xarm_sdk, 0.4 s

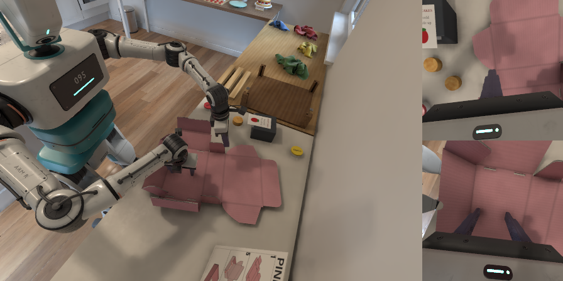R 487 -42 17, -3 24 -97, 99 13 0, 74. L 640 111 77, 25 3 -97, 14 -99 1, 0. Base. Camera 652 -439 740, -9 63 -77, 97 24 8
right.set_servo_cartesian([487.0, -41.9, 17.2, 179.9, -14.0, 97.7])
right.set_gripper_position(489)
left.set_servo_cartesian([639.8, 110.7, 77.0, 179.6, -14.7, 8.1])
left.set_gripper_position(0)
base.move(0.0, 0.0, 0.0)

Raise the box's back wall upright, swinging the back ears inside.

right.set_servo_cartesian([485.3, -42.3, 4.4, 180.0, -13.9, 97.8])
right.set_gripper_position(492)
left.set_servo_cartesian([603.4, 105.1, 95.7, 179.8, -14.0, 7.9])
base.move(-0.1, -0.1, 0.0)
